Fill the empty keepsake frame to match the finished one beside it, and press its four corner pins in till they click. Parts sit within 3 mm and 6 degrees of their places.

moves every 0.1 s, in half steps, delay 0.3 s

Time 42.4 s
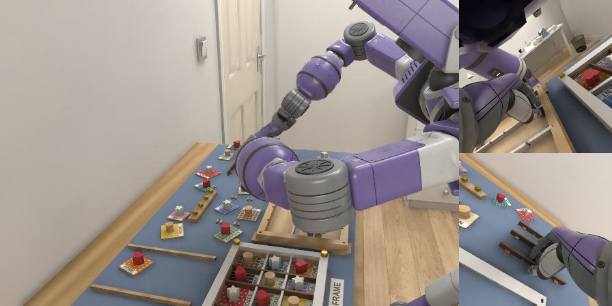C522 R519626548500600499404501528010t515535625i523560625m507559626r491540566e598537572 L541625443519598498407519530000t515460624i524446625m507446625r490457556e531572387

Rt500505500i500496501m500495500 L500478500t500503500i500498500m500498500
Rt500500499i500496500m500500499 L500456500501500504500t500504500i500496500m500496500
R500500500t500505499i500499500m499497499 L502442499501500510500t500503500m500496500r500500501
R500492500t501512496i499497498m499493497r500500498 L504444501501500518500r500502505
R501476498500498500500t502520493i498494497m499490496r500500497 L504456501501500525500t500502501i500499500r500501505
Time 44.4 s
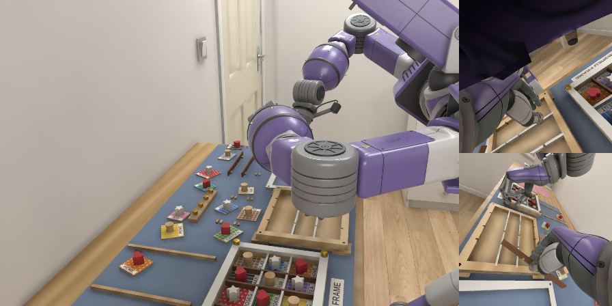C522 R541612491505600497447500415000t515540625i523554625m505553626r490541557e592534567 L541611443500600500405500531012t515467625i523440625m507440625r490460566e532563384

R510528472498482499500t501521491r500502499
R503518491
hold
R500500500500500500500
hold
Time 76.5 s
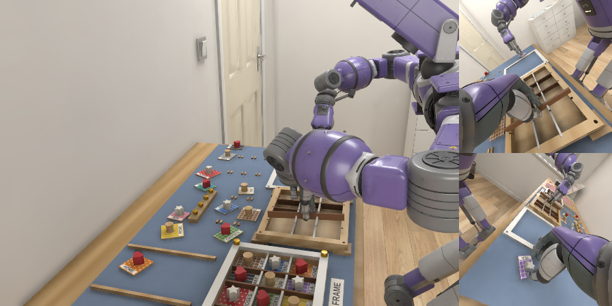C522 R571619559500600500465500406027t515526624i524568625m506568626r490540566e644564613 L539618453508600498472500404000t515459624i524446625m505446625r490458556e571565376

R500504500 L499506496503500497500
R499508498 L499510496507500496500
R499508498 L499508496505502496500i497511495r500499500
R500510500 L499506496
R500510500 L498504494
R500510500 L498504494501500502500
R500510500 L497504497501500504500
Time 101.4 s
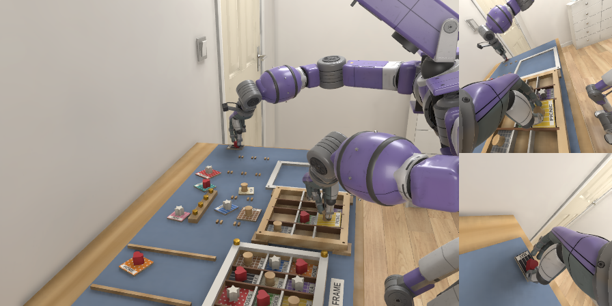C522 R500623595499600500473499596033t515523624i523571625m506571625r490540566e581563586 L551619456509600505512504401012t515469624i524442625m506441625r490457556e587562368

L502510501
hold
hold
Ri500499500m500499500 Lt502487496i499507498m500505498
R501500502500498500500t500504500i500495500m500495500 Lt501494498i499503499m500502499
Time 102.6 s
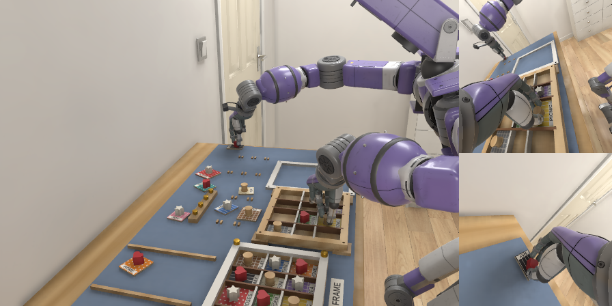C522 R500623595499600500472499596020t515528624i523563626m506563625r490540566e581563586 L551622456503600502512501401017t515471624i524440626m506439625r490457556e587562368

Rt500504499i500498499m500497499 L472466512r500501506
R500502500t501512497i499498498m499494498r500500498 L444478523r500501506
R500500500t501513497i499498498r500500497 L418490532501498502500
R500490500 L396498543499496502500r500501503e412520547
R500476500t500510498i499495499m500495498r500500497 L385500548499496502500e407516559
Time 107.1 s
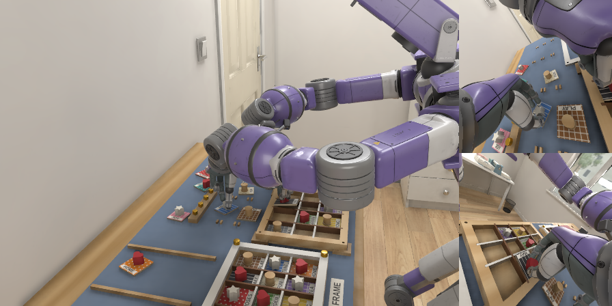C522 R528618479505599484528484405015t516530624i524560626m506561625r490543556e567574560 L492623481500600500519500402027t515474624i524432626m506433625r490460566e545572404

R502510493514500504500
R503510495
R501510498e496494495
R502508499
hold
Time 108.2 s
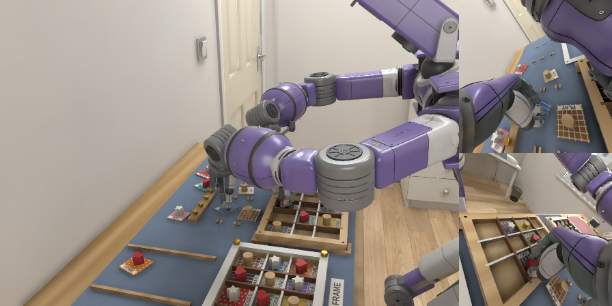C522 R528622478500600497528497404015t515530624i524560626m506561625r490543556e565570557 L492623481500600500519500402025t515474624i524434626m506433625r490460566e545572404

R500488500t500498500i500502500m500503500 L500500500500502500500t500497500i500505500
R501478502500502500500t500497500i500503500m500503500 Lt500497500m500505500
R504466513500508500500t500494500i500508500m500507500r500499503 Lt500497500i500504500m500505500
R508460529500516500500t500496500m500505500r500499505 Lt500496500i500505500m500505500
R514466561500532500500t500499500r500499505 Lt500501500i500501500m500501500
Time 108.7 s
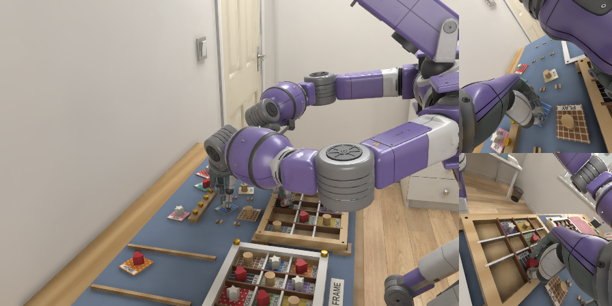C522 R528620478500600498528498404021t515527624i524562626m507564625r490543556e565569557 L492623481500600500519500402012t515468624i524442625m506441625r490460566e545572404

R522476589500546500500r500499506e552468612 Lt501495499i499502499m500502499r500500499
R529484614500558500500r500499505e572464627 Lt501489497i498504498m499504498r500500497
R533484628502566499500r500499504e591460626 L500498500t502485495i498506497m499505497
R534484632501570498500e608462619 L500488500r500500497
R535482635501572498500e619468607 L500476500t502486495i499508497m500507497r500500497
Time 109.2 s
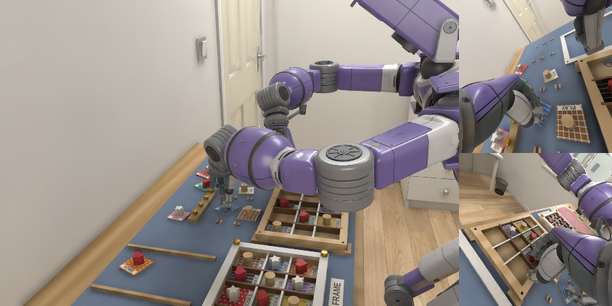C522 R533612495499600498497498400030t515524624i524570626m507569625r490541564e575562579 L492624481500600500519500402008t515467624i524444625m506443625r490460565e545573404

R534482632501570498500e619476586 L503458503499508498500t501487496
R533480634501572498500e624480574 L504440505499520498500r500500497
R531486620501564498500e611488553 L509446508499538498500
R526488603501554498500 L514460511499554496500r500499497
R517490574501540498500 L520478513498572494500
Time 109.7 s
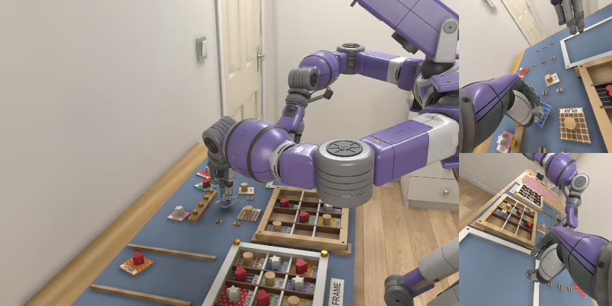C522 R541608530499600500438499421030t515524624i524570626m507569625r490540566e605554604 L493615482501600500513500401007t515466624i524444625m506444625r490460560e544569405

R510494547501526498500 L527492515496582495500
R504498522 L536498515496586495500r500499498e476492574
L542500515496588495500e477490578
L547500511494588495500e483492572
L551502510493586498500e486492565
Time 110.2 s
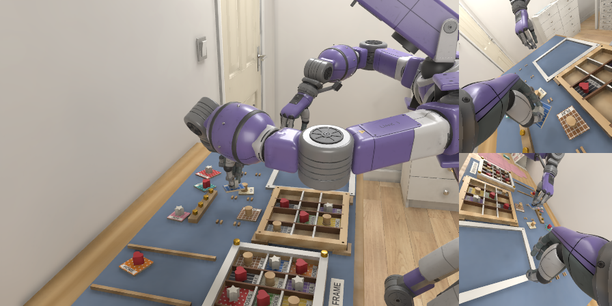C522 R546606547500600500417500445030t515524624i524570626m507569625r490540566e621554610 L499610485504600497453499412007t515466624i524445625m506444625r490458557e538568420

R500500500 L557500508493586498500e494494550
L563500509493588498500e495480541
L567500508494586500500e498458528
L572500504494588502500e498442521
L578500502494584502500e503432516
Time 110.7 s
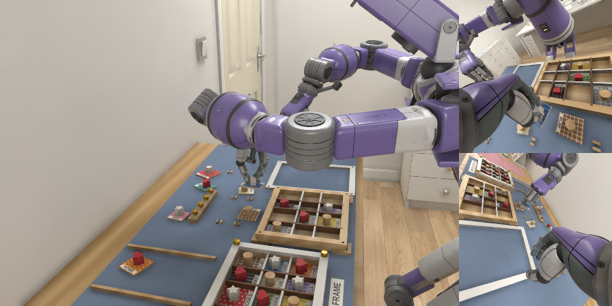C522 R546606547501600500417501444030t515524624i524570626m507569625r490540566e621554610 L512610487501600490405498470007t515466624i524445625m506444625r490458556e535565434

L584500501494586502500e504426522
L587498498494584502500e509428524
L591502496494582502500e509444524
L580514495496570501500e506468521
L565524495498556501500
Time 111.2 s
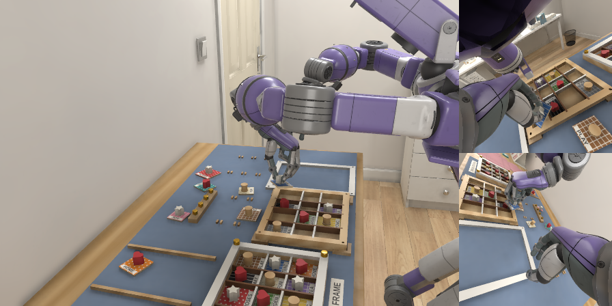C522 R546605547501600500417501444030t515524624i524570626m507569625r490540566e621554610 L532609487490599488411496545007t515466624i524445625m506444625r490458556e536548440

L541526498500536500500
L525526499500520500500
L508516500
hold
hold
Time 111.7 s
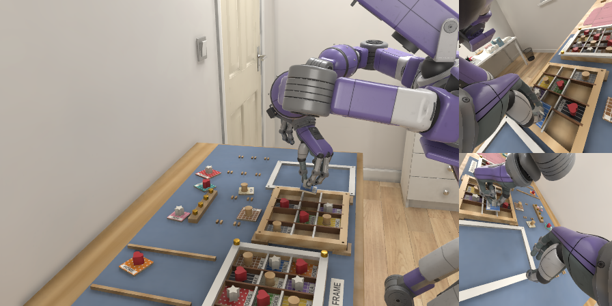C522 R546606547501600500417501444030t515524624i524570626m507569625r490540566e621554610 L546615487484598492439497579007t515466624i524445625m506444625r490458556e536546444

L500500500500500500500
L500500500499500498500
L496502499497494484500e500502500
L490504501495488474500e500500508
L492508500496490480500e500500508
L498508501e500502506
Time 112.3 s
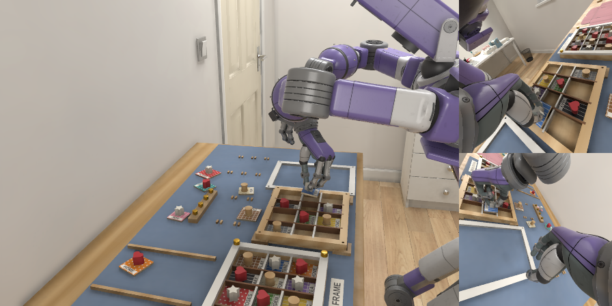C522 R546606547501600500417501444030t515524624i524570626m507569625r490540566e621554610 L547616486488599491438500578007t515466624i524445625m506444625r490458556e536546444

L504508501499500498500e499506504
L506504505e500502506
L502504501504500493500e499504496
L498510499506500486500
L493512496508500483500
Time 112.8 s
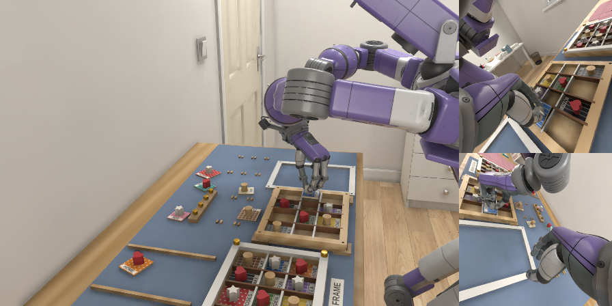C522 R546606547501600500417501444030t515524624i524570626m507569625r490540566e621555610 L547617487498599489435507576007t515466624i524445625m506444625r490458556e536547446

L493512496508500483500
L493512496506500486500
L493514498507500488500
L494514500504500493500
L500498500500500500500
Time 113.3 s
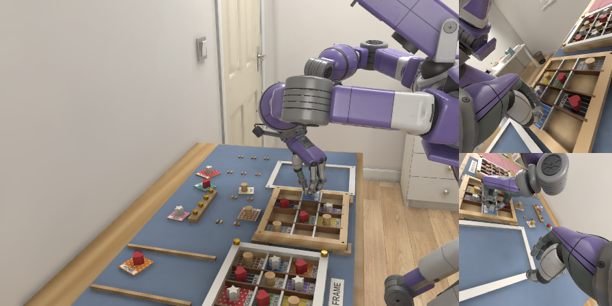C522 R546606547501600500417501444030t515524624i524570626m507569625r490540566e621554610 L546620486511599495436511576007t515465624i524444625m506443625r490458556e535551443

L501494502498500501500t502489497i497510497m499510496r500499500
L501496502
hold
hold
hold
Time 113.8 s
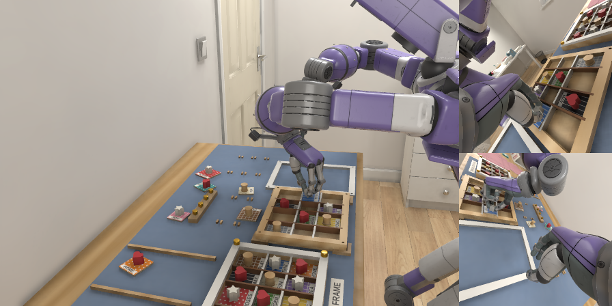C522 R546606547501600500417501444030t515524624i524570626m507569625r490540566e621554610 L546620486514599496436512576007t515465624i524444626m506443626r490457556e535552442

L498494501501500498500
L498484501
L500478500500500500500t502487496m500507496
L502478501495500506500
L506486507469502524500e507472552
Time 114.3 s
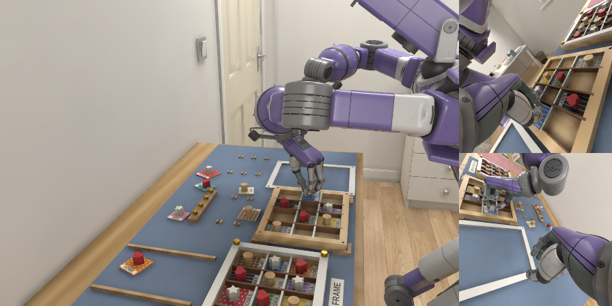C522 R546606547501600500417501444030t515524624i524570626m507569625r490540566e621554610 L545618486515599497436512576007t515467624i523445626m506445625r490457556e535552442

L507496510448504542500e512474597
L505500511458504535500e512484582
hold
L499500498497500503500
hold
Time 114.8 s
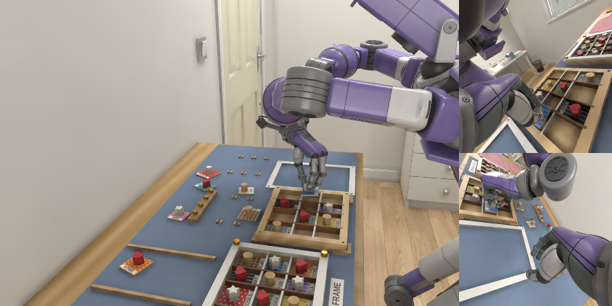C522 R546606547501600500417501444030t515524624i524570626m507569625r490540566e621554610 L546615487494596472435518574007t515467624i523445626m507445625r490457556e537547455

hold
Li499507497m499505498
hold
L495498497503496489500
L489498497508490471500
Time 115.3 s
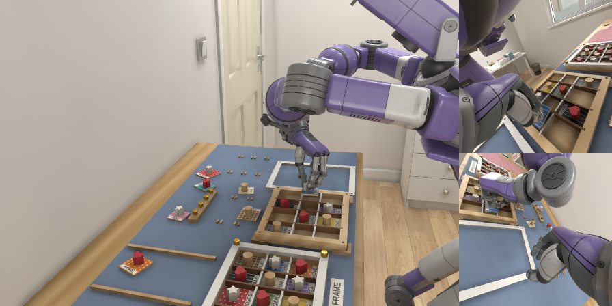C522 R546606547501600500417501444030t515524624i524570626m507569625r490540566e621554610 L546615487493595470435518574007t515467624i524445626m507445625r490457556e537547456

L487500498511490468500
L493506498507494481500
L502506501
L507504504
L510502505t501486495
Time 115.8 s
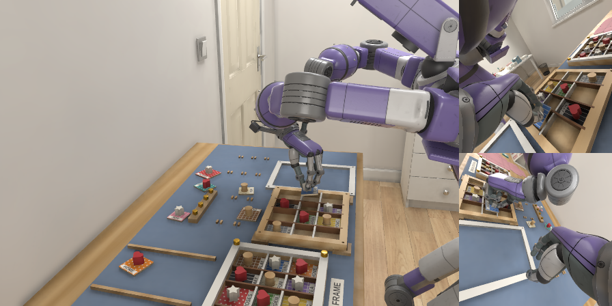C522 R546606547501600500417501444030t515524624i524570626m507569625r490540566e621554610 L544616486511596476434525571007t515466624i524445625m506444625r490457556e536551452

L506504505501500496500
L500508500505500488500
L495510497506500486500
L493512496508500485500
L493512496506500486500e498510494
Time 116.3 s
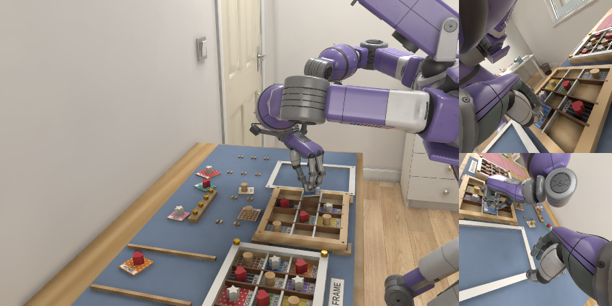C522 R546606547501600500417501444030t515524624i524570626m507569625r490540566e621554610 L546617487514596477435527571007t515466624i524445625m506444625r490457556e536553452

L493512496505500488500
L491510498505500490500
L493510498504500493500t502488497i498509497m500508496
L496514499
L501498502
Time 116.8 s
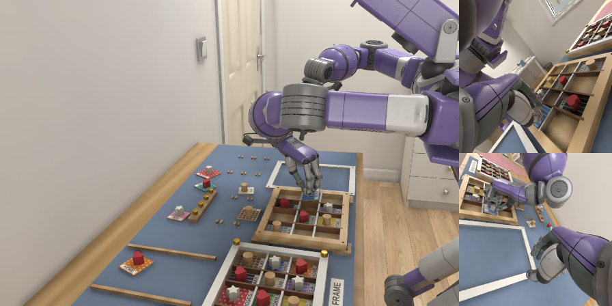C522 R546606547501600500417501444030t515524624i524570626m507569625r490540566e621554610 L545619487526595482439530573007t514465623i524443626m506442626r490457556e535556451

Lt503490497i497511496m499510495
hold
hold
hold
hold
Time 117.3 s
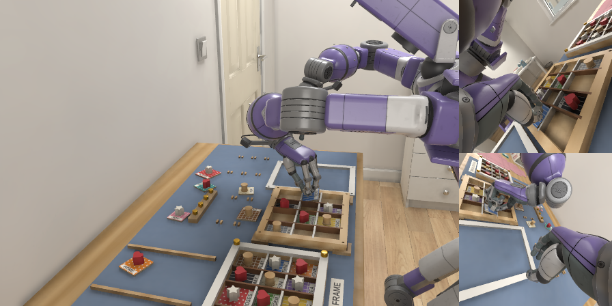C522 R546606547501600500417501444030t515524624i524570626m507569625r490540566e621554610 L544619487527595483439530573007t514465624i524444626m507443625r490457556e535557450

L500494500
L500486500
L500480500t503487496i498509496m499507497
L500480500
L500480500e501482504
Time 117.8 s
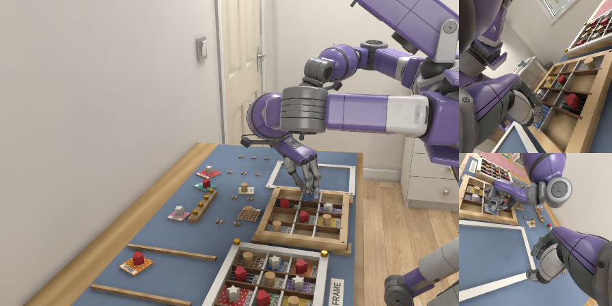C522 R546606547501600500417501444030t515524624i524570626m507569625r490540566e621554610 L544618487527595483439530573007t514466624i524445626m507444624r490457556e535556450

L500482500501500502500e502476501
L500486500509496518500e502466479
L499494496516494533500e503462462
L497496497514494527500
L499500498
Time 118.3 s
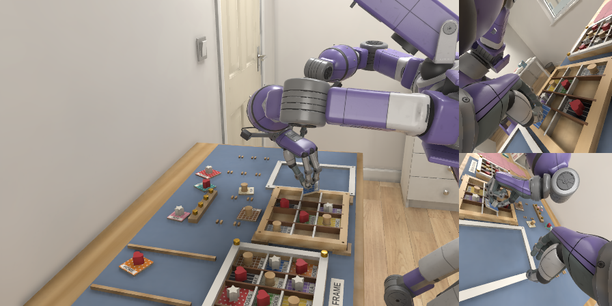C522 R546606547501600500417501444030t515524624i524570626m507569625r490540566e621555610 L544614487523596485437526573007t515466624i524445625m506444624r490457556e536551448

hold
hold
L498500501501500498500
L497504497507502490500
L494508495511504482500
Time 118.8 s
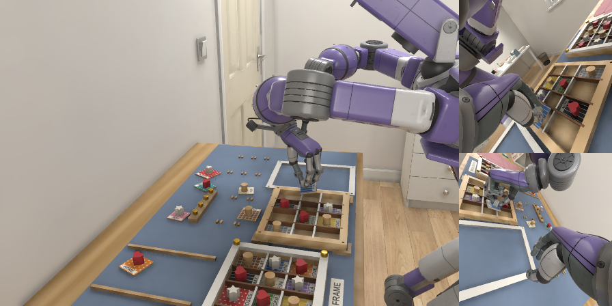C522 R546606547501600500417501444030t515524624i524570626m507569625r490540566e621554610 L544613487512599492433514573007t515466624i524445625m506444624r490457556e536547444

L496512495510504485500
L499510498
L503508495
L504504493
L504502491i498508497m500505498
